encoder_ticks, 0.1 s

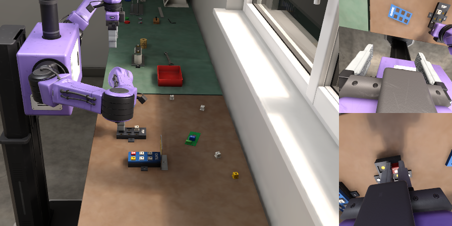R joints 96 39 74 136 -67 -93 -55, 305 -77 34, 0 0 -100, 0 100 0, 15. L joints 139 48 90 127 97 122 -139, 268 118 321, 0 0 -100, 0 -100 0, 94. Torso joints 729. Base. Camera 374 -1512 931, 7 86 -50, 100 -6 5
3145,2489,2891,3591,1284,987,1419,15,3633,2593,3077,3495,3153,3435,469,94,729,0,0,2048

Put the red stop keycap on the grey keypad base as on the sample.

3146,2489,2891,3591,1284,988,1419,25,3633,2593,3077,3494,3153,3435,468,94,729,0,0,2048
